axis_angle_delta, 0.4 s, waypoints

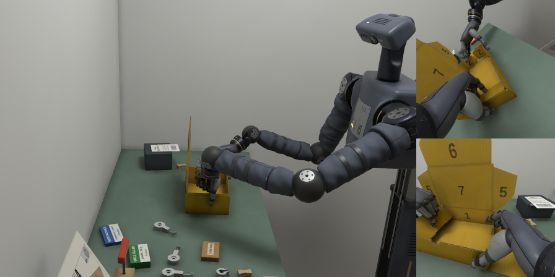R 583 -159 908, 21 64 -74, 98 -11 18, 96, tips 15 -9 124, 21 100 126, 10 107 125, -16 102 121, -28 98 106. L 603 45 905, 3 0 -100, -2 100 0, 20, tips 15 -23 125, 15 -72 126, 6 -44 74, -10 -41 66, -21 -40 59. Base. Camera 678 1526 1678, -4 -94 -35, -100 2 4

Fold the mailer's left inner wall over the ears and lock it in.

right position: 0.1 0.0 -0.4; rotation: 0.39 0.92 -0.06 1.0; gripper: 9.4; thumb: 0.0 0.1 0.0; index: 0.0 0.0 0.0; middle: -0.6 -0.2 0.0; ring: 0.3 -0.4 0.1; little: 0.0 0.0 0.0
left position: 0.2 0.0 0.0; rotation: 0.74 0.51 0.43 0.1; gripper: 1.7; thumb: 0.0 -0.1 0.0; index: 0.0 0.3 -0.1; middle: 0.0 0.0 0.0; ring: 0.0 0.0 -0.1; little: 0.0 0.0 -0.1
base: 0.0 0.0 0.0
